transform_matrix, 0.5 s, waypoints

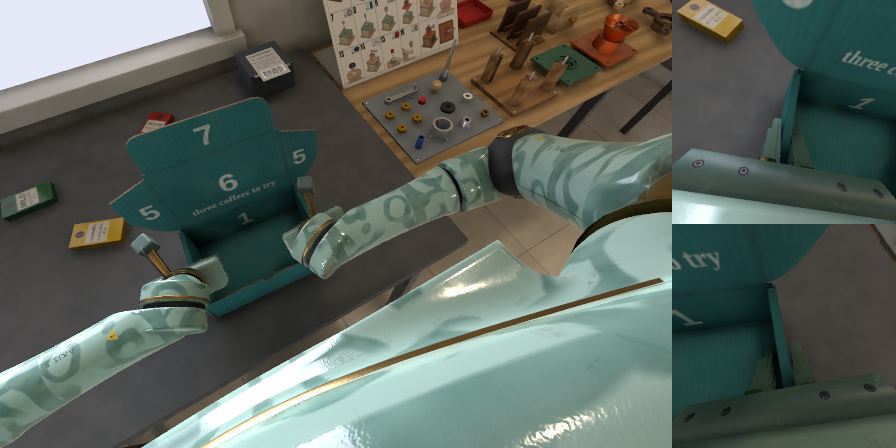R 414 -150 30, 61 -17 -78, -5 -98 17, 20. L 427 83 44, 63 -3 -78, -5 -100 0, 9. Base. Head -30 61. Camera 108 -33 611, 42 -24 -88, -49 -87 0
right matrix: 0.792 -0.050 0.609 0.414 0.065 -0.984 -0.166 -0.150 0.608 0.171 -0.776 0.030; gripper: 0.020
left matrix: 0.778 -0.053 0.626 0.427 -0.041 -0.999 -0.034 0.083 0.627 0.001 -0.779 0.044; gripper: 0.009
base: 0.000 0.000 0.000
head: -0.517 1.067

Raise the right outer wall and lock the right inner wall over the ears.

right matrix: 0.792 -0.064 0.607 0.416 0.069 -0.979 -0.193 -0.150 0.607 0.195 -0.771 0.024
left matrix: 0.782 -0.054 0.621 0.427 -0.044 -0.999 -0.032 0.084 0.621 -0.002 -0.784 0.037; gripper: 0.006
